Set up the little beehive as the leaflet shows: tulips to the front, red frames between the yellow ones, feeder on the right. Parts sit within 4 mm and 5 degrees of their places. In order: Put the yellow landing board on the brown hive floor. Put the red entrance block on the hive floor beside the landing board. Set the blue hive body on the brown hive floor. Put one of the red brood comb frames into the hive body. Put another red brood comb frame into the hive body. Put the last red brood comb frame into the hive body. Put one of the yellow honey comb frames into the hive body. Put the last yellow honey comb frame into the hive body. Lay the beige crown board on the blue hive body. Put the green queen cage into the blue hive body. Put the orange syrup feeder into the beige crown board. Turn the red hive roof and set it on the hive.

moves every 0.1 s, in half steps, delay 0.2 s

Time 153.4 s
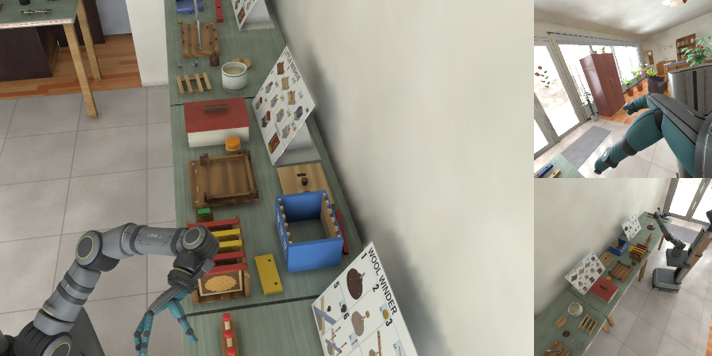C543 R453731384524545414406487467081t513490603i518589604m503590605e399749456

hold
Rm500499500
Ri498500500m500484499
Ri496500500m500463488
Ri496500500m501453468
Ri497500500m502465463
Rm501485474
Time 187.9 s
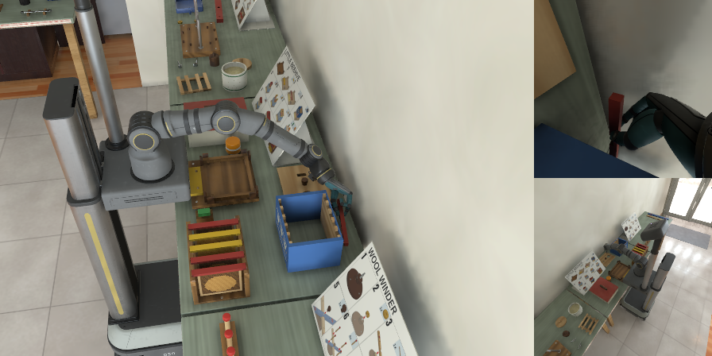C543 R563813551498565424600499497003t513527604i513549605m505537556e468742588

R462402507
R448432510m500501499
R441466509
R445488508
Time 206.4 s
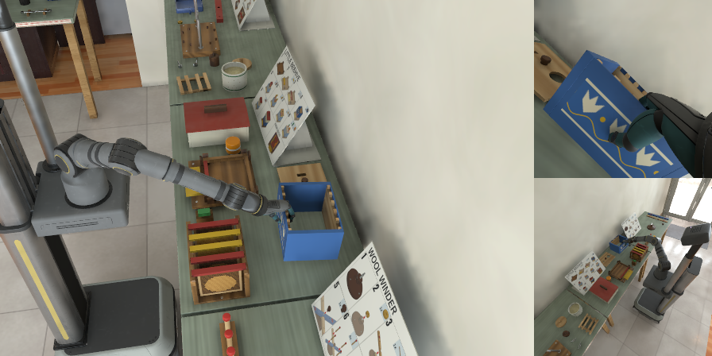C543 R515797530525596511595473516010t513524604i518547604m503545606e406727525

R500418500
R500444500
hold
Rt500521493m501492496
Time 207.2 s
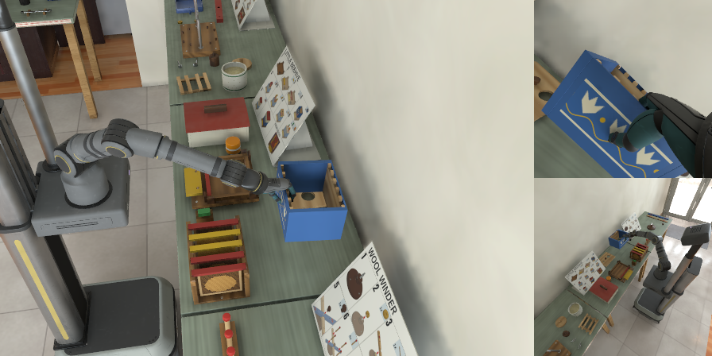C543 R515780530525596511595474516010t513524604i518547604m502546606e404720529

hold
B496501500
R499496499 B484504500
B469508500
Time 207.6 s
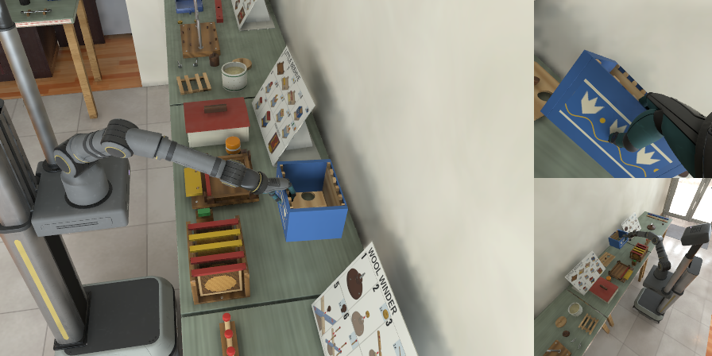C543 R515780530526596511595473516010t513524605i518547604m502546606e403720528

B456512500
B450514500
B451514500
B459511500
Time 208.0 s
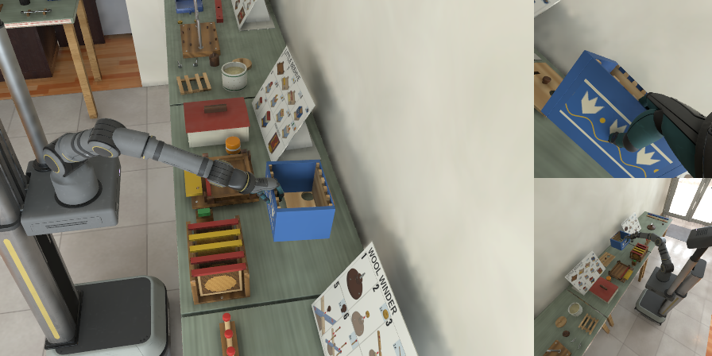C543 R500780531526596511595473516010t513524605i518547604m502545606e386720530

Ri499492497m502491495 B473507500
hold
hold
hold
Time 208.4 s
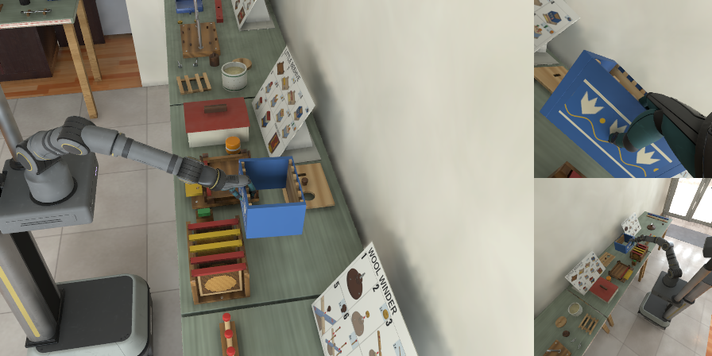C543 R484779533526596511595472516010t513524605i517547604m504546606e374720531

hold
hold
hold
hold
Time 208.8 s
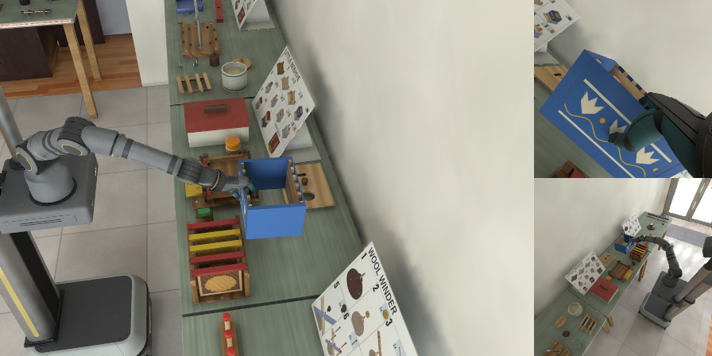C543 R485780533526596511595473516010t513524605i517547604m505546606e374720531

R498480511
R496466526501500496500
R493460553t501522492i500493497m499492495
R491468580501498493500
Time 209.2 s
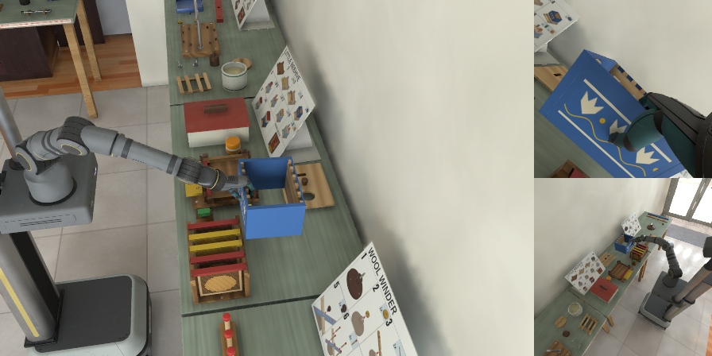C543 R485779533526596511595473516010t513523605i517547604m505545606e373719532

R490480606502498491500
R486492618501498490500
R476502623502498489500
R465512621502498489500
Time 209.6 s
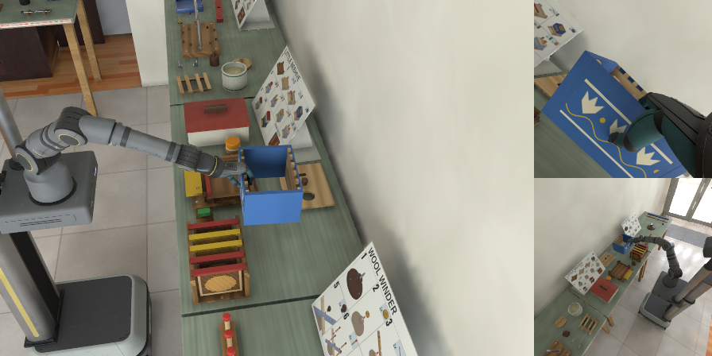C543 R483775547528595512594470516010t513524604i517547604m504546605e371713538

R451520616502498489500
R440526610502498489500
R430532604502498489500
R422536597502498489500
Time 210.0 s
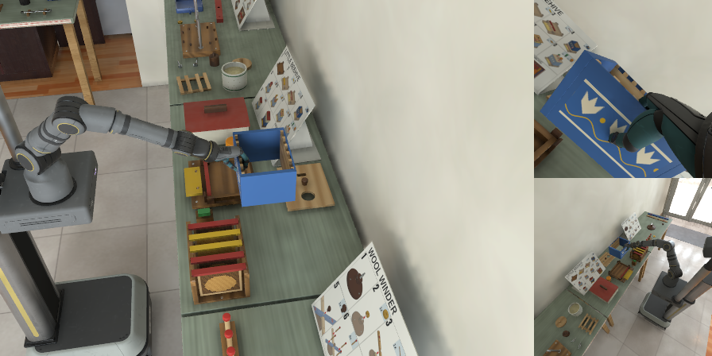C543 R478778567533594513592465517010t513524604i517547604m504546605e368709542

R416540589502498489500
R413544586502498489500
R413546581504498490500i500494498m500491494
R417548576504498490500
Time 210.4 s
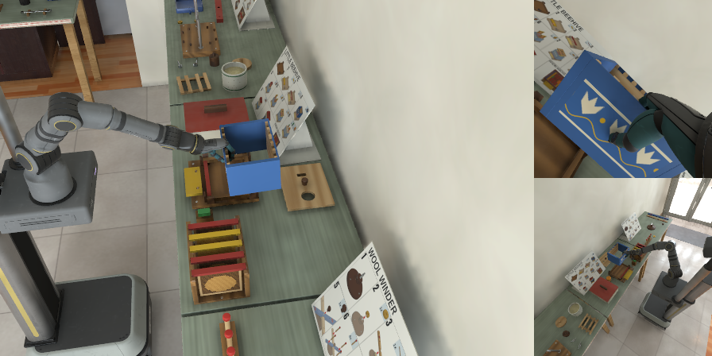C543 R465785583538592514590460517010t513524604i517547604m504546605e366707541

R429548565
R440548556501498493500
R457546540
R469542526
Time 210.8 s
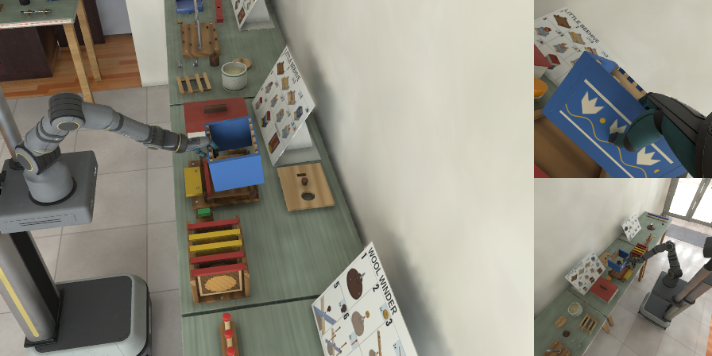C543 R452793596541590515588456517010t512524604i518547604m503545605e369709543

R484528512
hold
hold
R499496499501500496500
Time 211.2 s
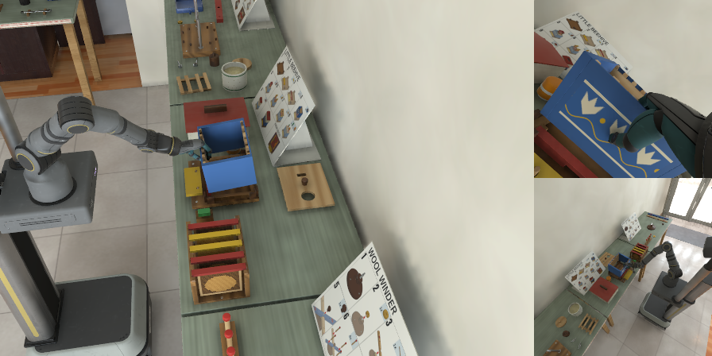C543 R447800600542589515588456518010t512524604i518547604m503545605e373712543

hold
hold
hold
R500494497503500497500
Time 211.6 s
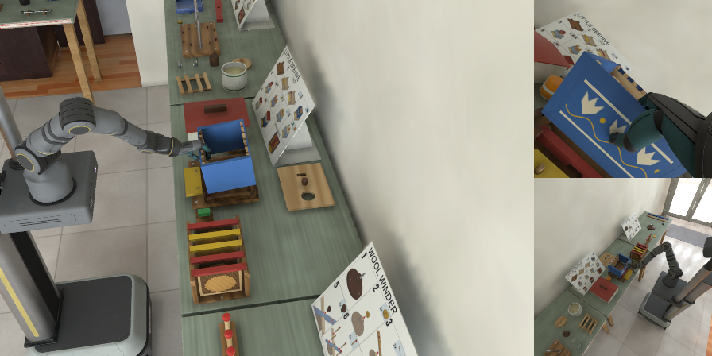C543 R447800600543589516588455518010t512524604i518547604m503545605e373713543

R500496497504498496500
R500506497
R499516499
R499524499
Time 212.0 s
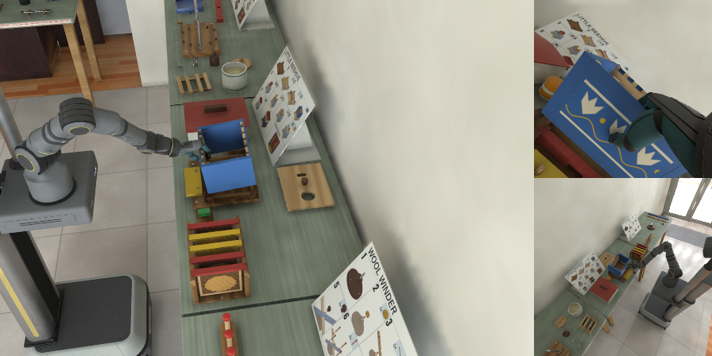C543 R447800600543589517587455518010t512524604i518547604m503545605e373713542

R499524499
R496516499
R491508498
R489502498
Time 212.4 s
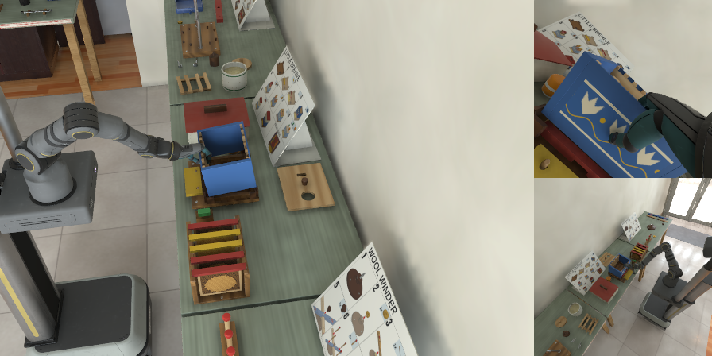C543 R447805600543589517587454518010t512524604i518547604m503545605e376716542

R490500496500500500500
R497498497499502504500
R506496500499502510500
R510498501498500514500t502523492i499493498m501490495
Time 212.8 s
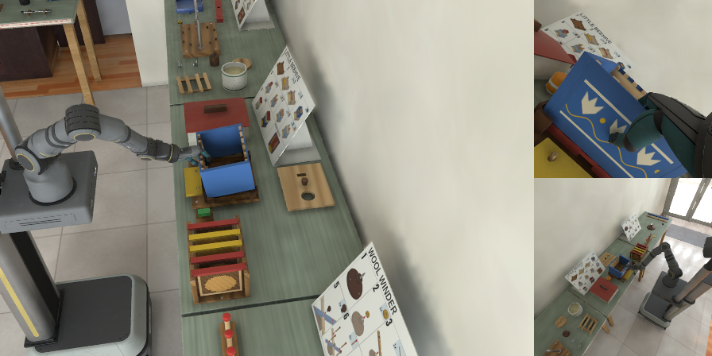C543 R445806600542589517587455518010t512524604i518547604m503545605e376716542

R513498501498500514500
R511498502498500511500
R510500501
hold
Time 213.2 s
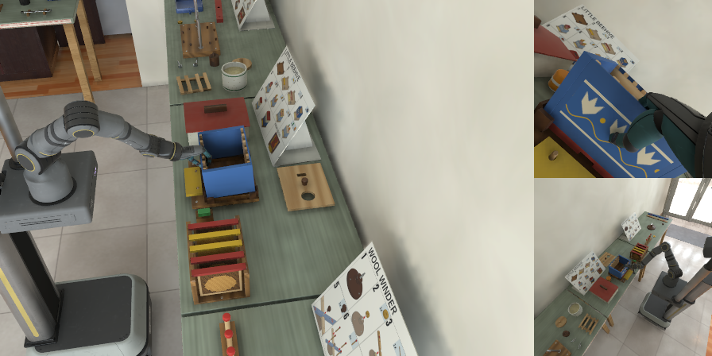C543 R447806600535592516591463518010t512524604i517547605m502545605e375714544

hold
hold
R500496500
hold
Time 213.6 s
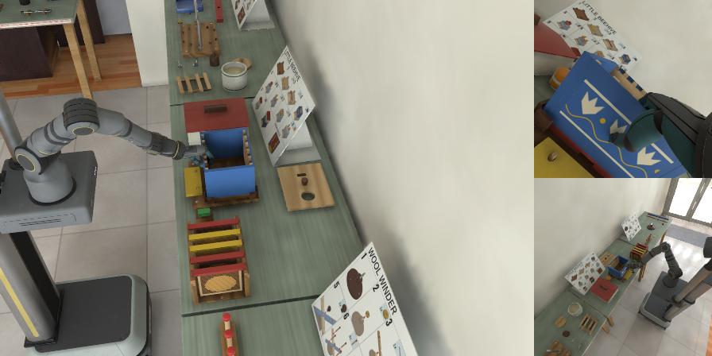C543 R447806600532594515592466518010t512524604i517547605m502545605e375714545

hold
hold
R499496499
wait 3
Rt502522492m502490494
R501500499500500500500t501511497i500497499m501495497
Rt500499500i500501500m499500500
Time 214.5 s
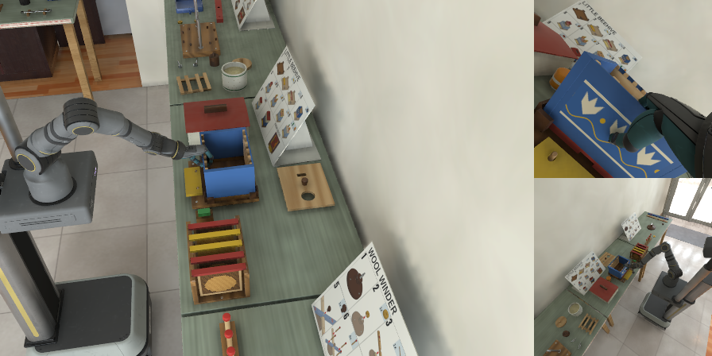C543 R447806600532593515592465518010t512524604i517547605m503545605e375714545

Rm499501500
Rt500499500i500502500m499502500
Rt500499500i500502500m500502500
Rt500497500i500503500m500503500
Rt500492499i500511500m500514499
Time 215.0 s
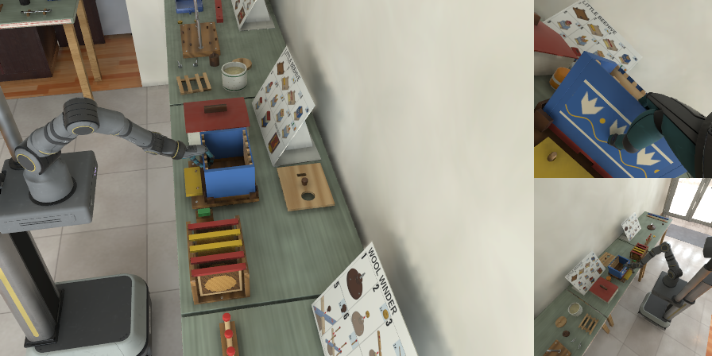C543 R448806600532594515592466518016t512521605i517550605m502548605e375714545

Rt500494500i500513500m500514499
R500498500t500498500i500508500m501511500
Rt500502500i500502500m501503500
R500490500
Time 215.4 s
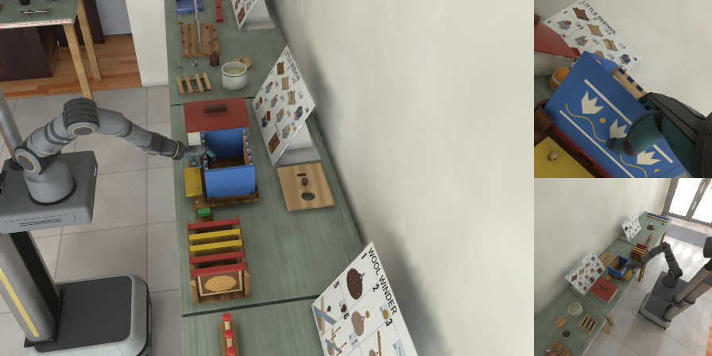C543 R447806600532593515592465518034t512515604i517562605m502561605e375714545

R499476499m501499500
R499454499
R499434499t500501500
R499420499
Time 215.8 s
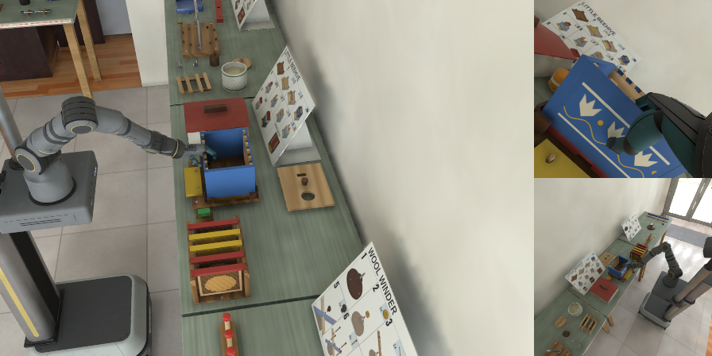C543 R447803600532593515592465518031t512517604i517561605m504561605e372712545

R499414499
R500416500
R500424500
R500444500
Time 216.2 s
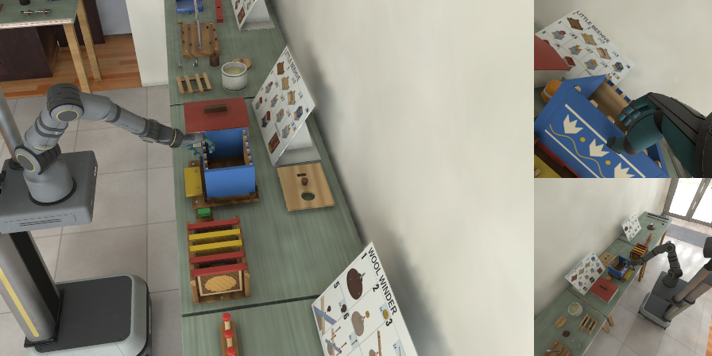C543 R447790600532593515592465518031t512518604i517561605m504561605e362703549

R500468500
hold
hold
hold
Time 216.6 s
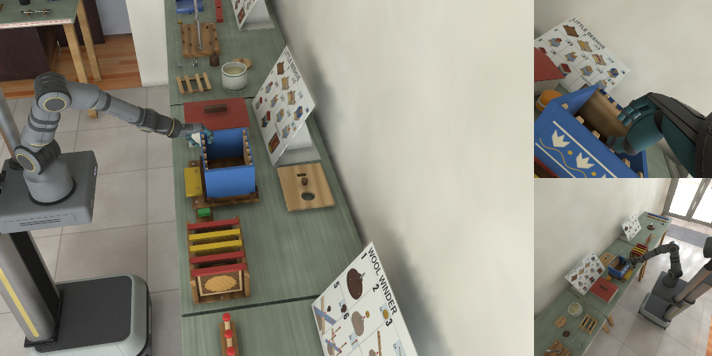C543 R447782600532593515592465518031t512518604i517561605m504561605e357699552

hold
hold
R501500499
R503500497
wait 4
Rt500499501i500502501m500499500
Rt500492502i499509502m500492497
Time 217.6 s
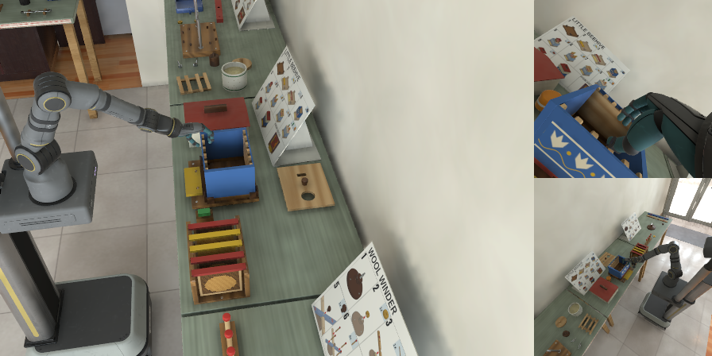C543 R447782600532593515592465518031t512518604i517561605m504561605e357699552

Rt500482501i497519501m500482482
Rt500476499i496522499m501478466
Rt501479497i497518497m502486465
Rm501495478
hold
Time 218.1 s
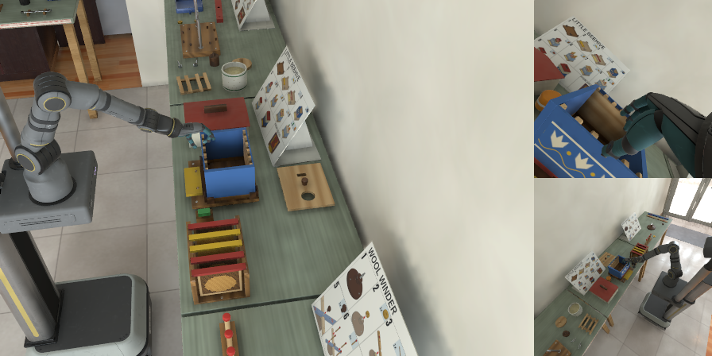C543 R447782600532593515592465518050t512498605i514582606m505539578e357699552

Rm500499496
Rt500502501i499500500
R502492489501502501500t499511501i499494501m500500499
R504480474503504503500t500516501i500489501
